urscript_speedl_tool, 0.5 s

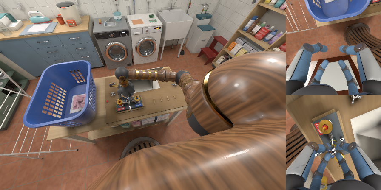R -127 705 413, 0 100 0, 80 0 60, 27, tips 0 -24 179, 23 0 179, 0 23 179, -23 0 179. L -586 351 16, 0 100 0, 67 0 74, 60, tips 0 40 178, 40 0 178, 0 -40 179, -40 0 178. Base. Head -28 58. Camera 1657, 0 85 52, 100 0 0

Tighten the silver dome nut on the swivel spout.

speedl(in_tool([0.002, -0.001, -0.001, 0.00, 0.00, -1.71]), a=5) # right
rq_move(209) # right
set_thumb([0.000, -0.009, -0.001]) # right
set_index([0.009, 0.001, 0.000]) # right
set_middle([-0.001, 0.009, -0.001]) # right
set_ring([-0.009, 0.001, -0.001]) # right
speedl(in_tool([0.000, 0.000, 0.000, 0.00, 0.00, 0.00]), a=5) # left
rq_move(177) # left
set_thumb([0.000, 0.000, 0.000]) # left
set_index([0.000, 0.000, 0.000]) # left
set_middle([0.000, 0.000, 0.000]) # left
set_ring([0.000, 0.000, 0.000]) # left
set_base([0.000, 0.000, 0.000])
set_head([0.00, 0.00])
